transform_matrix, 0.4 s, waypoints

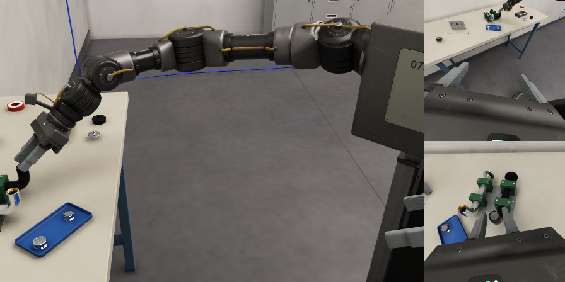R 628 -774 102, 74 -26 -63, -33 -94 0, 34. L 510 54 298, 18 -82 -54, -98 -10 -18, 110. Camera 1054 146 717, -67 -53 -52, -63 78 1
right matrix: 0.593 -0.329 0.735 0.628 -0.206 -0.944 -0.256 -0.774 0.779 0.001 -0.627 0.102; gripper: 0.034
left matrix: -0.096 -0.979 0.178 0.510 -0.560 -0.095 -0.823 0.054 0.823 -0.178 -0.539 0.298; gripper: 0.110

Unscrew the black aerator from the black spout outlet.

right matrix: 0.223 -0.932 0.284 0.633 -0.581 -0.361 -0.729 -0.773 0.783 -0.003 -0.622 0.104
left matrix: -0.095 -0.979 0.178 0.512 -0.559 -0.096 -0.824 0.055 0.824 -0.177 -0.539 0.297
